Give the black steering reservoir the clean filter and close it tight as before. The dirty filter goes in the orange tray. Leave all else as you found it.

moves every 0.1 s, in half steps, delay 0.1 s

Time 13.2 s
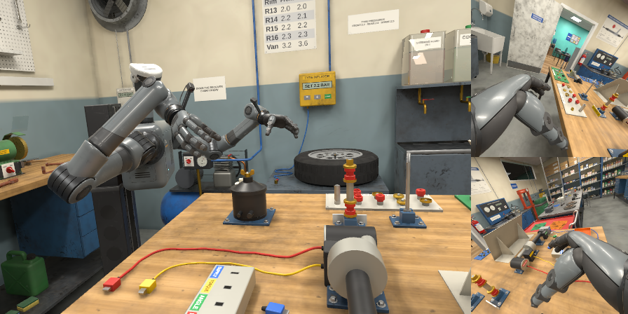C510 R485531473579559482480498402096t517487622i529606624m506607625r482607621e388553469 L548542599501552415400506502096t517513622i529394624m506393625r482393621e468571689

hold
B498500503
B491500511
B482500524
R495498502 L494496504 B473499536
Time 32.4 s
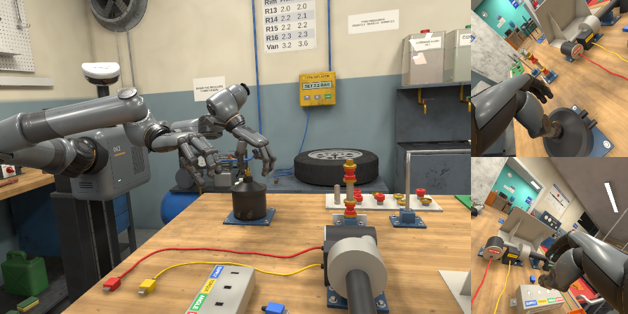C510 R484543423546583467558444440039t517519624i526575624m506575624r487540567e360520439 L516557489500600500409500542055t517492623i527420625m506420624r487460567e476531584

L534500540t501494500
L513502554t499493500
L489502553t497494500
R502498505 L466502541t495498500e513514540
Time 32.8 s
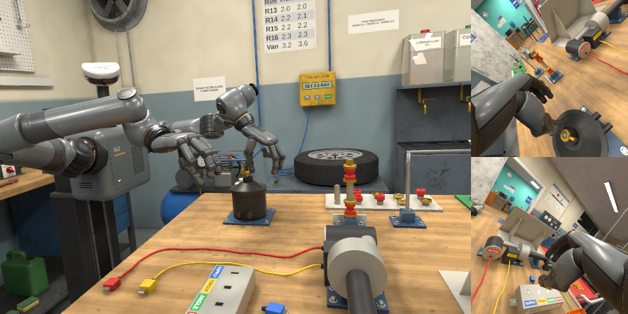C510 R484543422546583467558444440039t517519624i526575624m506575624r487540567e360520439 L519557497500600500409500542046t520483623i527420625m506420624r487460567e479533593

L452500514t496502500e505514516
L452498484t497504501
R496500495 L465498458t499505501
L487498446t500505501
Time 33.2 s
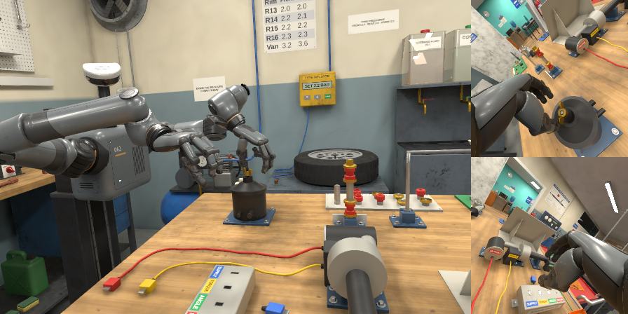C510 R485543423546583467558444440039t517519624i526575624m506575624r487540567e360521439 L511557497500600500409500542047t515483624i527420625m506420624r487460567e478534592

L516498452
L537500467t503501500
L548500493t504498500
L551502519
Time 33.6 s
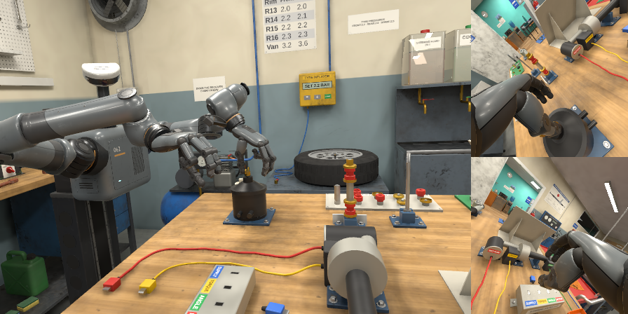C510 R484543423546583467558444440039t517519624i526575624m506575624r487540567e360520439 L515557488500600501409500542055t515492624i527420625m506420624r487460567e475531584

L534500540t502494499
L513500554t499493499
L484500550t499497499
R501498503 L462500535t499500500
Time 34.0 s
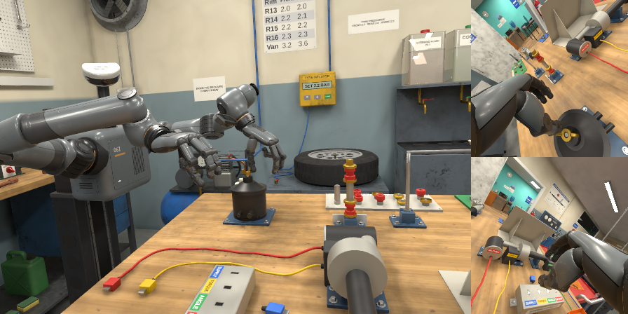C510 R485543423546583467558444440039t517519624i526575624m506575624r487540567e360520439 L519557498500600500409500542049t518485623i527420625m506420624r487460567e479533593

R498500499 L452500507
L454500481e497502487
L469500464e492500467
L490500459e489494461
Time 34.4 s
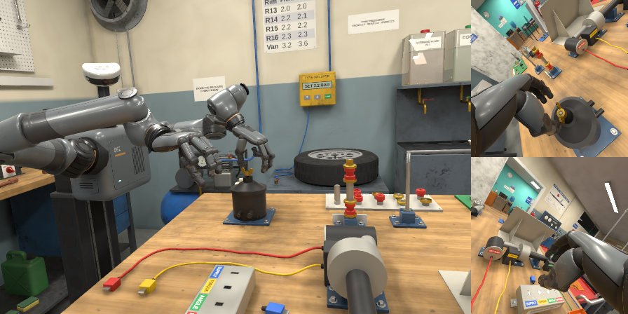C510 R485543423546583467558444440039t517519624i526575624m506575624r487540567e360520439 L510557496500600500409500542050t517486623i527420625m506420624r487460567e478534592

L505500464e489496461
L513500475e490494475
L504502493e497500492
L487504509t500497500i500503500m500502500
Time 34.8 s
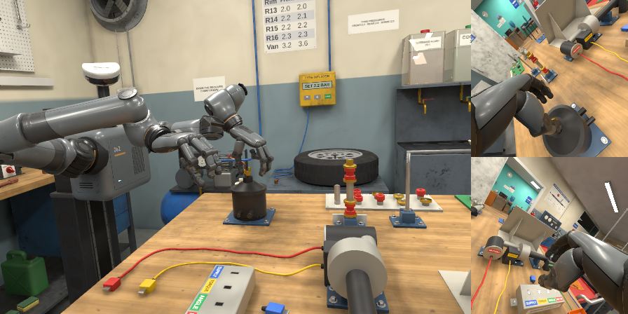C510 R485543423546583467558444440039t517519624i526575624m506575624r487540567e360520439 L511557490500600500409500542050t517486623i527420625m506420624r487460567e477533586

L482506531t500495500i500505500m500505500
L484506545i500505500
L492506534t499496500i500505500m500505500
Lt500496500i500505500m500505500
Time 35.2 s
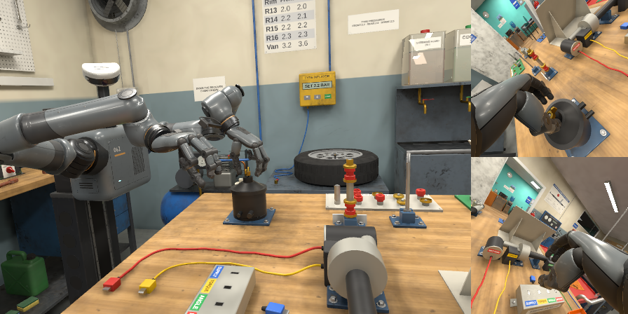C510 R485543423546583467558444440039t517519624i526575624m506575624r487540567e360520439 L508558497501600500409501542040t517482623i526425625m506425624r487460567e479535594

hold
Lt500501500i500501500m500500501
Lt500494499i500504499m500503499r500500499
L499498502t500499500i500501500m500501500r500500499
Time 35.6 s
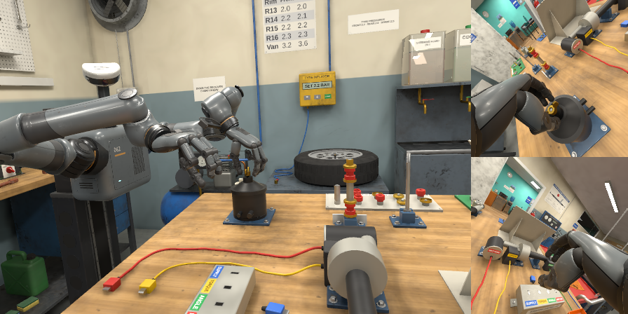C510 R485543423546583467558444440039t517519624i526575624m506575624r487540567e360520439 L508558497500600500409500542034t517479623i526429625m506428625r487460567e479535594

Lt500497500i500502500m500503500
L499498502t500501500i500499500m500499500r500500501
Li500499500m500499500r500500501
hold
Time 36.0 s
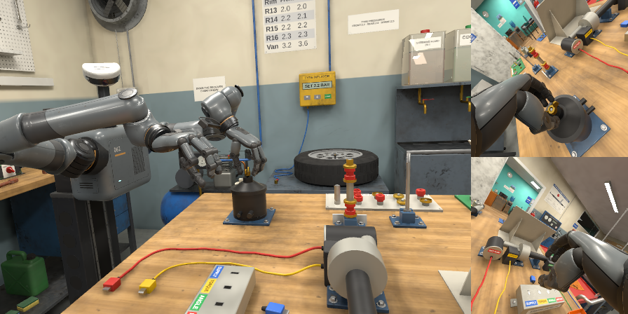C510 R485543423546583467558444440039t517519624i526575624m506575624r487540567e360520439 L508558497500600500409500542030t517477623i526430625m506430624r487460567e479535594

hold
Lt500498500i500503500m500502500
L500502500t500496500i500505500m500505500
hold
L500502500t500497501i500505500m500505500
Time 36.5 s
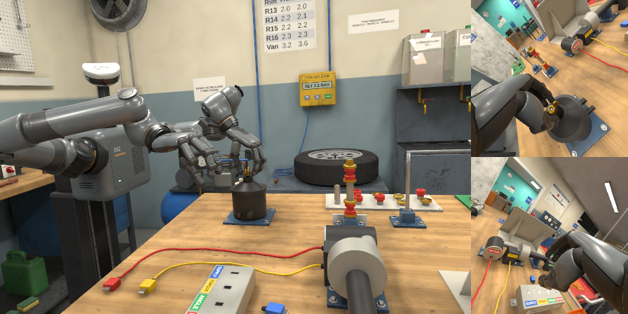C510 R485543423546583467558444440039t517519624i526575624m506575624r487540567e360520439 L508558497500600500409500542025t517475623i525433625m506433624r487460567e479535594

Lt500497501i500505500m500505500
Lt500497500i500505500m500505500
Lt500495500i500505500m500505500
Lt500495500i500505500m500505500
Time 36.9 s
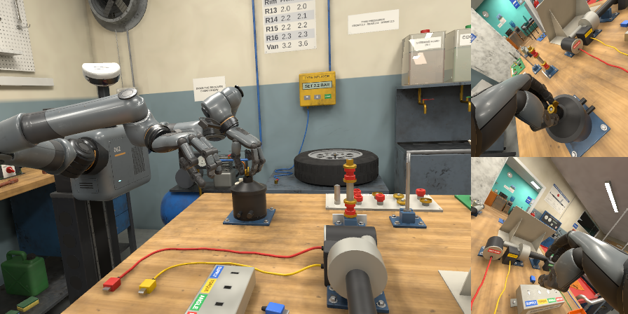C510 R485543423546583467558444440039t517519624i526575624m506575624r487540567e360520439 L508559497500600500409500542014t517470624i525440625m506440625r487460567e479535594

Lt500495500i499505500m500505500
Lt500501500i500501500m500505500
Lm500505500
Lt500500499i500500499m500503500
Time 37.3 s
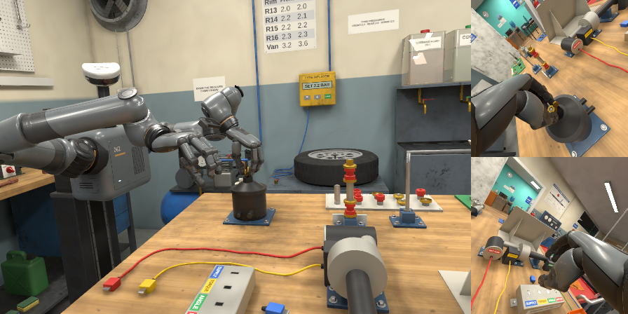C510 R485543423546583467558444440039t517519624i526575624m506575624r487540567e360520439 L508558497500600500409500542012t517471624i525440625m506445625r487460567e479535594

Lt500492499i500505499m500501499r500500499
Lt501489498i499507499m500502498r500500497
hold
Li499507498m500503498r500500497
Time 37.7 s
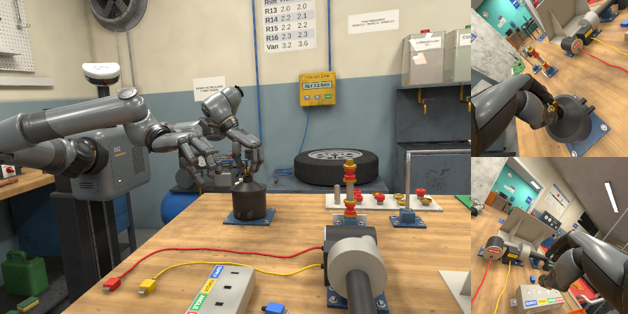C510 R485543423546583467558444440039t517519624i526575624m506575624r487540567e360520439 L508558497500600500409500542009t516469624i525441626m506445624r487460565e479535594

Lr500500497
Lr500500497
hold
Lt501490497r500500497
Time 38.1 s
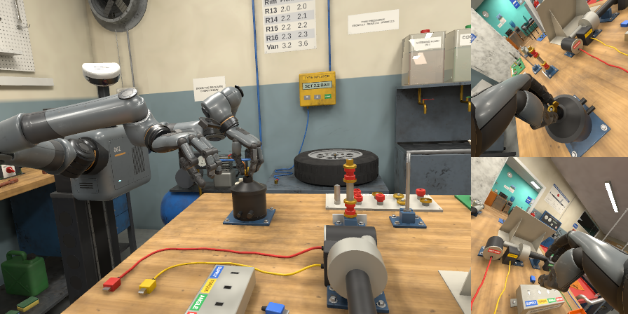C510 R485543423546583467558444440039t517519624i526575624m506575624r487540567e360520439 L508558497500600500409500542009t516469624i525441626m506445624r487460561e479535594

hold
L500502500r500499497
Li499508497
Lt502490497r500499498
Lr500499499
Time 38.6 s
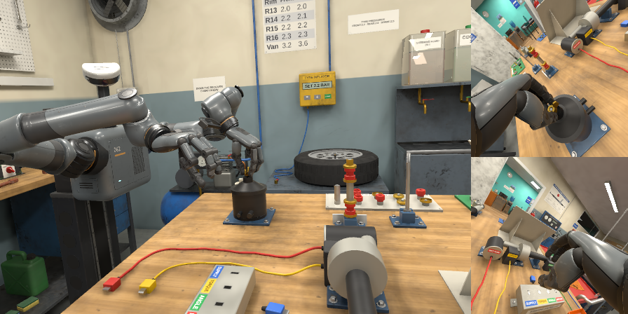C510 R485543423546583467558444440039t517519624i526575624m506575624r487540567e360520439 L508559497500600500409500542008t516469624i524442625m506445624r487458557e479535594

Lt502489497r500499499
L498496499r500499499
L498488499
R503500508499500502500 L500474500t503488497
R506498523502498505500 L502458501
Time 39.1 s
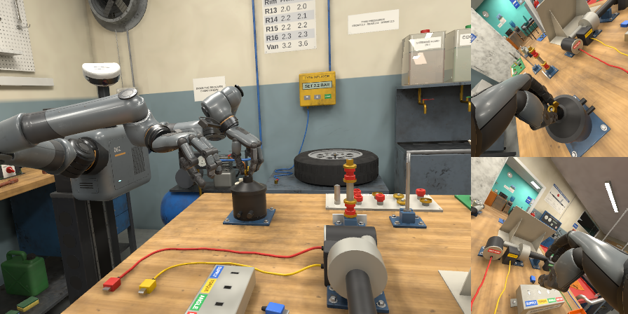C510 R485543423545583467558444440039t517519624i526575624m506575624r487540567e360521439 L508557497500600500409500542008t516469624i525442625m506445624r486457556e479533594

R512498542504496509500 L512450508i499508497
R520500562507492513500 L527450518
R527500579510490516500 L536462525496494500500
R532500588511490519500 L539474529486484502500
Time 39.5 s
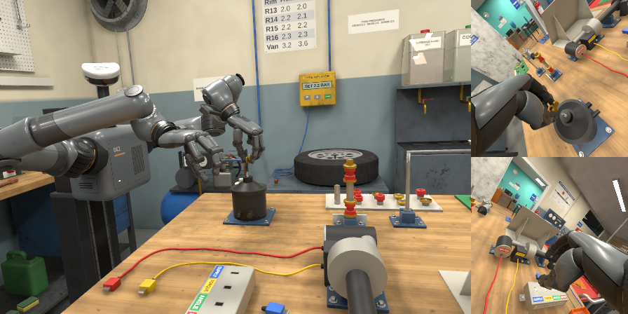C510 R488543434540587472564451441039t517519624i526575624m506575624r487540567e369528436 L511547499500600500409500542008t517468624i525441625m506445624r486457556e478528595

R532502595510490521500 L549480536479476501500
R533502598510488521500 L566480547478474500500
R533500598510488521500 L577478557477474502500e508516542
R531500597511488522500 L580480559477474502500
